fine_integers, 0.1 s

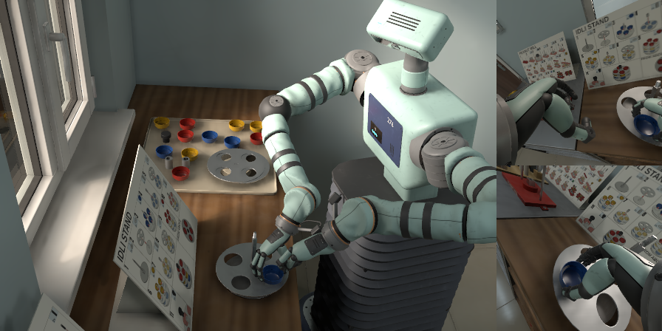R 464 189 44, -4 27 -96, 99 11 -1, 50, tips 13 8 104, 18 71 105, 3 71 105. L 468 313 203, 10 -35 -93, -97 -24 -2, 27, tips 14 -12 90, 13 -66 91, 5 -36 62. Base. Camera 841 1094 1070, -25 -77 -58, -96 28 5
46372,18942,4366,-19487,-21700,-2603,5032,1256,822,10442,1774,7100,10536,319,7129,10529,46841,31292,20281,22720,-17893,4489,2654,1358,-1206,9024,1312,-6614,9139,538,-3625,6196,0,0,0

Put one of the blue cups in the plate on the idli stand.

46381,18966,4272,-19488,-21693,-2612,5209,1264,777,10430,1774,7300,10536,293,7222,10521,46833,31277,20289,22719,-17896,4486,2682,1352,-1216,9018,1310,-6625,9181,539,-3665,6152,4,7,2
